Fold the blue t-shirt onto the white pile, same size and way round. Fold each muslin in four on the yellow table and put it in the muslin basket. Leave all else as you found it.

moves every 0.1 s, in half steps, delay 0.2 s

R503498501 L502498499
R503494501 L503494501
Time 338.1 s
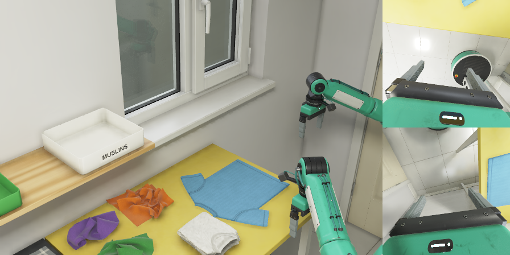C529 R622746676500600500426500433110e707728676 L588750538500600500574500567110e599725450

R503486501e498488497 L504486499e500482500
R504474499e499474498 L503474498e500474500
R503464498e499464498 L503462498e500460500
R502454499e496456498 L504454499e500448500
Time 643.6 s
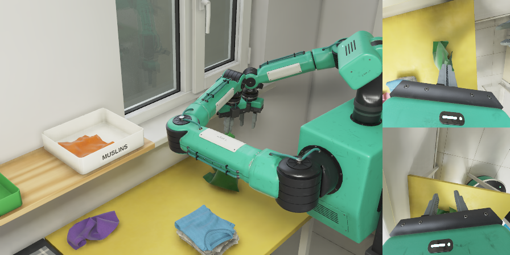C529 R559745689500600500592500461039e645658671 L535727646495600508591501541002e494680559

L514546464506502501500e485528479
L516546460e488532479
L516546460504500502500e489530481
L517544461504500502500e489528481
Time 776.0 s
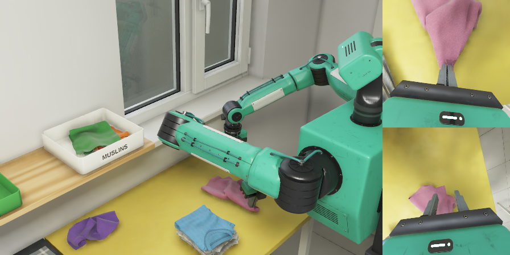C529 R539765651500600500587500549042e623672666 L555777599489596525591500541002e490673555

R492514478500496500500e483510492
R497508488e489508495
hold
hold
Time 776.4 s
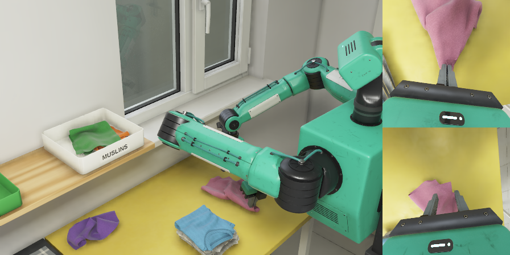C529 R536770645500600500585500553042e618675664 L555777599489596525591500541002e490673555

R502502499499498503500
R499510498498498504500
R497516499497498507500
R497518499496498508500
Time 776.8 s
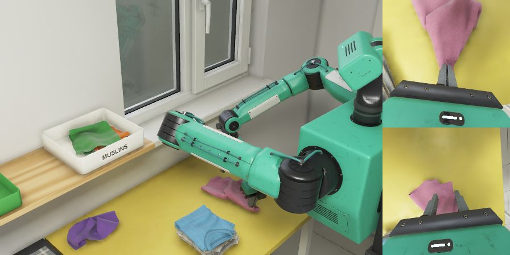C529 R536770645500600499584501554042e618675664 L555777599489596525591500541002e490673555

R499520498494498509500
R497522499494498509500
R497520499494498509500
R498520497494498509500
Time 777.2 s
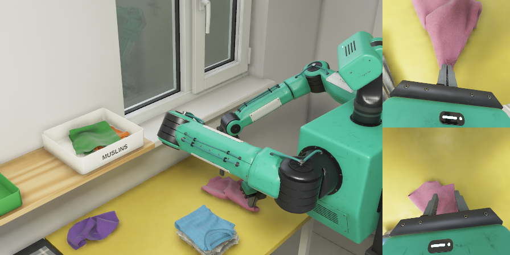C529 R535775645494600496583507555042e620679665 L555777599489596525591500541002e490673555

R497516499496500508500
R499512498496500505500
R499504498499498503500
hold
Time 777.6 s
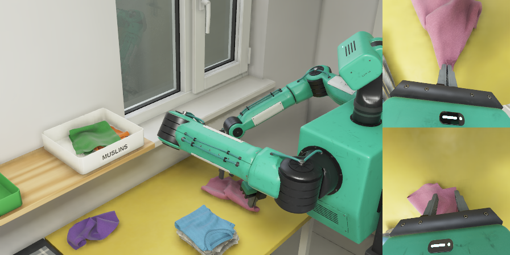C529 R534779645488599492582514555042e623684666 L555777599489596525591500541002e490673555

hold
hold
R502502499
R502504499
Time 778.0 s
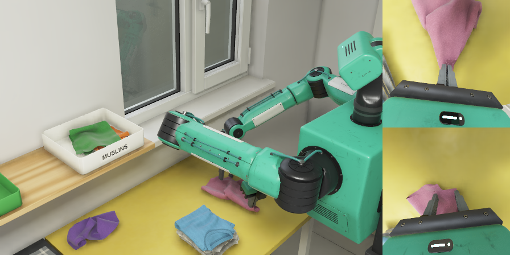C529 R534780645487599491581516556042e623684666 L555777599489596525591500541002e490673555

R501506497
R501506497e496502498
Re493500497
hold
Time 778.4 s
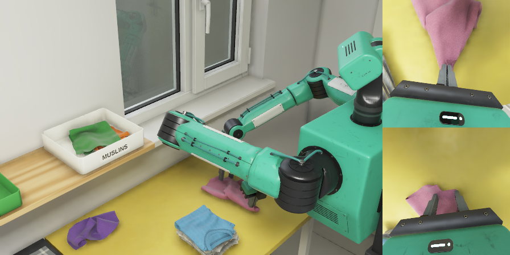C529 R534781645487599491581516556042e623685666 L555777599489596525591500541002e490673555

hold
hold
R504500499
R508500502
R512500506
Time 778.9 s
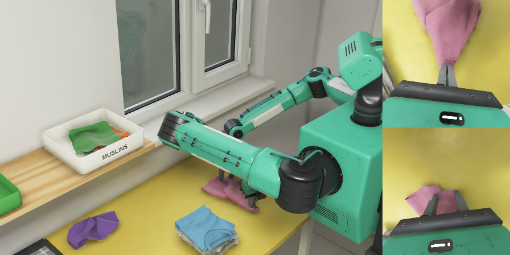C529 R534782645487599491581515556042e622684666 L555777599489596525591500541002e490673555

R513500508
R516500509
R516500509
R516500509
